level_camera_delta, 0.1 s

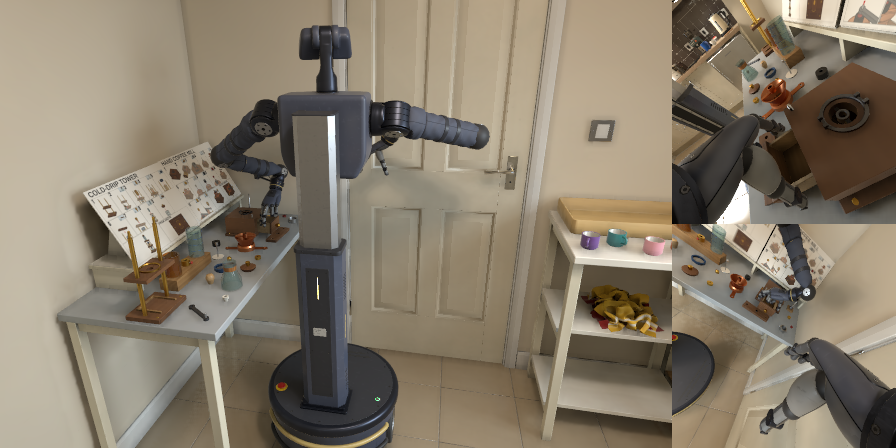R 140 493 1859, 0 100 0, -93 0 38, 96, tips 15 -12 123, 21 106 124, 4 106 125, -13 107 122, -28 104 102. L -324 720 1930, -8 100 0, 24 2 97, 96, tips 15 12 123, 23 -103 125, 6 -106 125, -10 -39 65, -22 -39 59. Base. Camera 1541, -1 36 93, 100 3 0

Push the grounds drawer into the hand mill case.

R500500500i500500500 L500494500500498500500t500499500i500498499m500500500r500499501l500500500 B500500500
